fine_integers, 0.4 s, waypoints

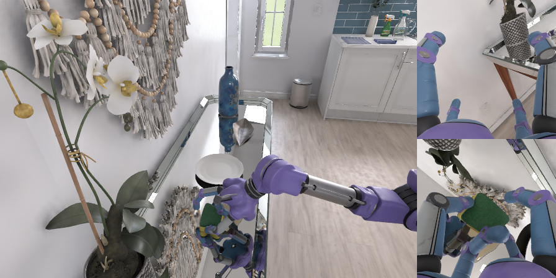R 621 -271 841, 63 -11 -77, -18 -98 -1, 77, tips 0 -47 179, 61 0 179, 1 49 180, 25 0 113. L 640 337 906, 77 -64 -7, -58 -74 35, 195, tips 0 110 179, 110 0 179, 0 -110 179, -110 0 179. Camera 584 248 1466, 7 -84 -54, -100 -6 -3
62059,-27108,84140,28948,-2650,10391,7728,0,-4741,17948,6052,-14,17941,112,4947,17995,2549,0,11334,63988,33722,90624,18763,-3112,15330,19540,0,10979,17881,10986,2,17877,-2,-10986,17877,-10987,3,17877

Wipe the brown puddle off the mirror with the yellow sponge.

56890,-26176,83913,28976,-2649,10338,6268,0,-4479,17874,6015,-14,17936,-12,4573,17890,2520,0,11381,64004,33708,90623,18764,-3112,15328,19540,0,10979,17881,10987,2,17877,-2,-10987,17877,-10987,3,17877
